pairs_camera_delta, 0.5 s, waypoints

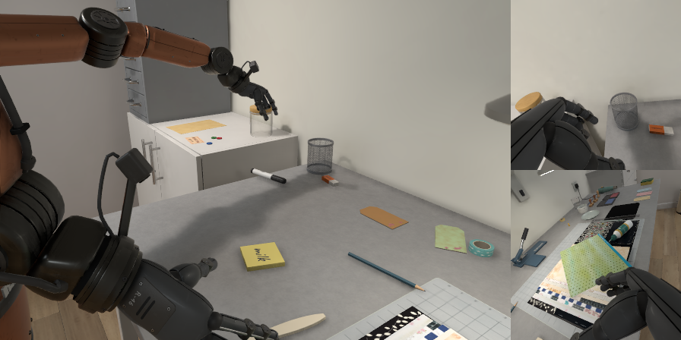R -19 131 387, 54 20 82, 60 59 -54, 81, tips 13 -10 103, 18 89 104, 3 90 105, -11 90 102. L 44 -161 1111, 48 87 9, -43 32 -84, 38, tips 13 -5 105, 12 -74 105, 5 -37 62, -9 -34 55. Camera 454, -1 -93 -36

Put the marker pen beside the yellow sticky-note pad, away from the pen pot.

R: position x=+0 y=+1 z=+0 rotation rx=+0.0 ry=-0.1 rz=+0.0 | L: position x=+2 y=+119 z=+46 grip=-1 thumb thumb_x=+0 thumb_y=+0 thumb_z=+0 index index_x=+0 index_y=+0 index_z=+0 middle middle_x=+0 middle_y=+0 middle_z=+0 ring ring_x=+0 ring_y=+0 ring_z=+0
